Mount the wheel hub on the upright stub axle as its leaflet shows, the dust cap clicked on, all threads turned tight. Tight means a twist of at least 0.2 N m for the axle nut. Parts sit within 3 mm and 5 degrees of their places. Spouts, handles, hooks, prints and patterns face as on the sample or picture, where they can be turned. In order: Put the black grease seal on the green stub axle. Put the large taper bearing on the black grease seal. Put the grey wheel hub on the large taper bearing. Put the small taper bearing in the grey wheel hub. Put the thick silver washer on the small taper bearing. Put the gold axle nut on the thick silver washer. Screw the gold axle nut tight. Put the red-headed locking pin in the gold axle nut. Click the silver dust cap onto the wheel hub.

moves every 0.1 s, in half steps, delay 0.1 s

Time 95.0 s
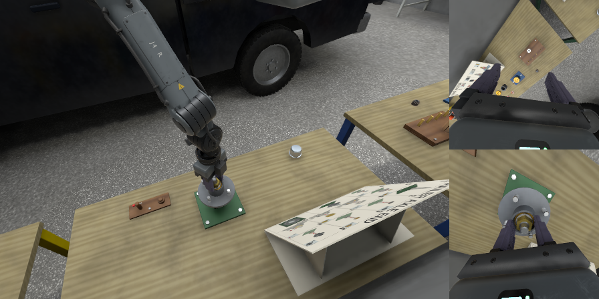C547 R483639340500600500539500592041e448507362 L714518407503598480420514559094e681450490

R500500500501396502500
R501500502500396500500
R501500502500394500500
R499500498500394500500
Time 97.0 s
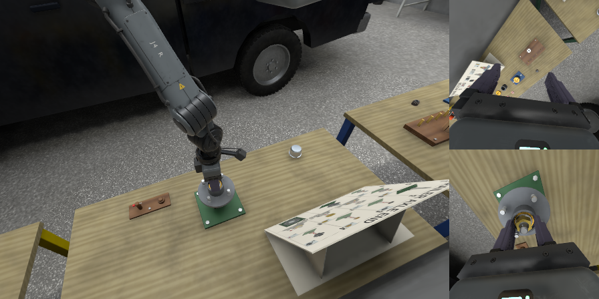C547 R483639340500600500515500401041e449506362 L714518407503598480420514559094e681450490

R502500499500500500474
hold
R500500500
hold
hold
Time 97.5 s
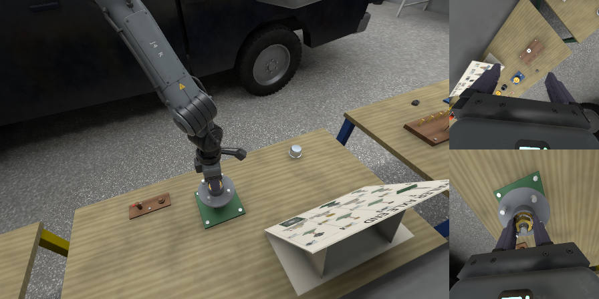C547 R483639340500600500515500401028e449507362 L714518407503598480420514559094e681450490

hold
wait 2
R500500500500544500500
R500500500500590500500
R500500500500604500500
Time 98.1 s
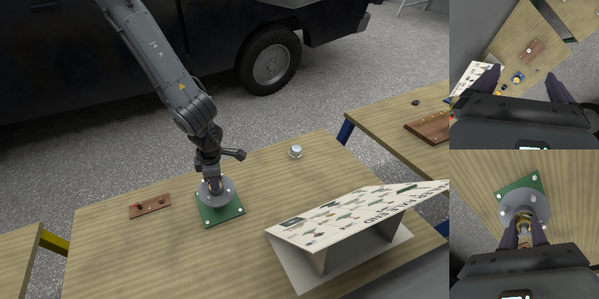C547 R483639340500600500492500400028e449507362 L714518407503598480420514559094e681450490

R500500500499604498500
R500500500499606498500
R500500500499606498500
R500500500500606500500
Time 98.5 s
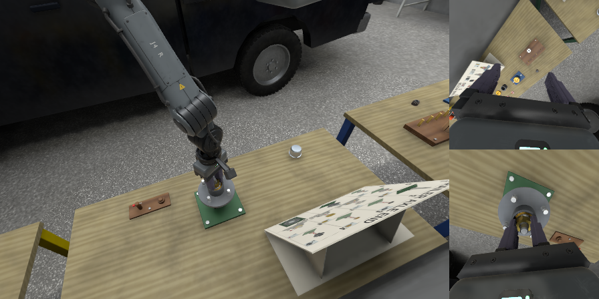C547 R483639340500600500423500436028e449507362 L714518407503598480420514559094e681450490

R500498500500606500500
R500498500499606498500
R500498500500606500500
R500498500500606500500
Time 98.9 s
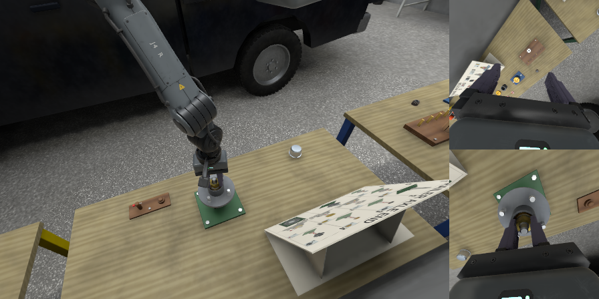C547 R483640339500600500401500511028e449507362 L714518407503598480420514559094e681450490

R500498500500606500500
R500498500498604501500
R502498499498604501500
R502498499500606500500
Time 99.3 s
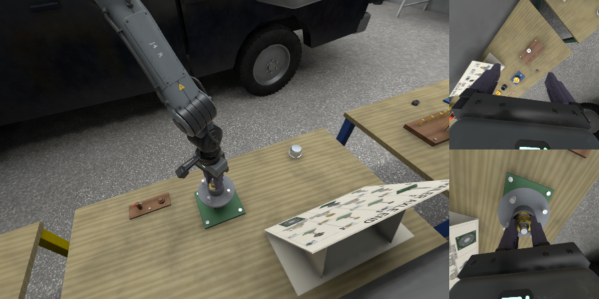C547 R483640340500600500439500579028e448507362 L714518407503598480420514559094e681450490

R502498499500606500500
R502498499500606500500
R502498499500606500500
R502498499500608500500
